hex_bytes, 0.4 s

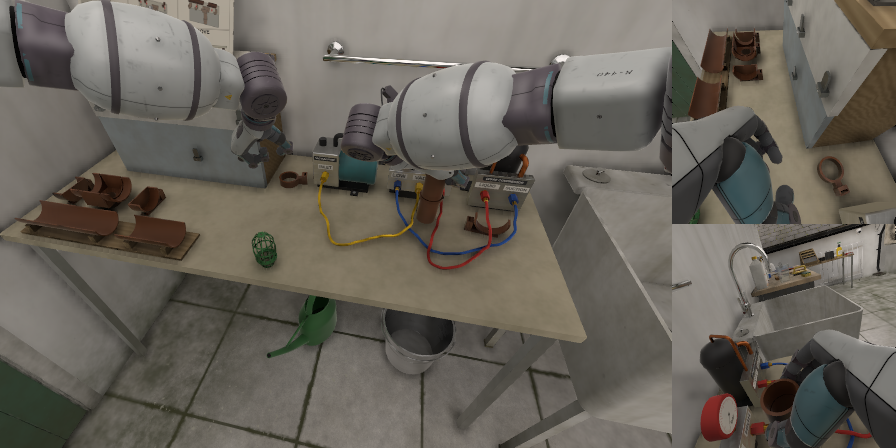R 242 418 627, 35 71 61, 87 0 -50, 49, tips 22 22 153, 30 91 154, 5 91 154. L -156 421 687, 39 82 43, 91 -40 -7, 19, tips 24 -31 133, 25 -86 135, 9 -54 93. Base. Head 16 43. Camera 593, 0 69 73, 100 0 0

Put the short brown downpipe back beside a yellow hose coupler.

7528018B3800800800B71800800800800800800800800800800800800800800800D54800800800800800800800800800800800800800800
